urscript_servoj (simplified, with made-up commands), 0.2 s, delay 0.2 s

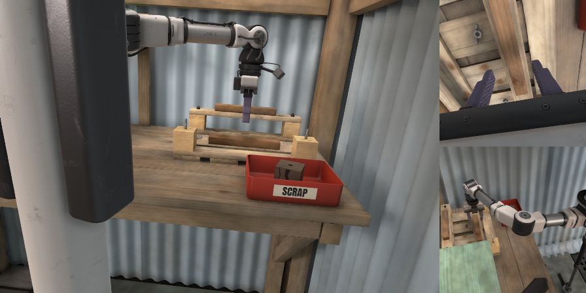R joints -30 102 91 79 -102 -91 27, 825 -100 923, -1 -1 -100, -97 -25 1, 60. Torso joints 579. Base. Camera -11 -298 1091, 91 30 -30, 33 -94 7
servoj([-0.5263, 1.7779, 1.5930, 1.3705, -1.7883, -1.5926, 0.4706])
rq_move(115)
set_torso([0.579])
set_base([0.000, 0.000, 0.0000])

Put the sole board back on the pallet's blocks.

servoj([-0.5301, 1.7210, 1.6523, 1.3981, -1.7418, -1.5180, 0.4500])
set_base([0.000, 0.000, 0.0001])
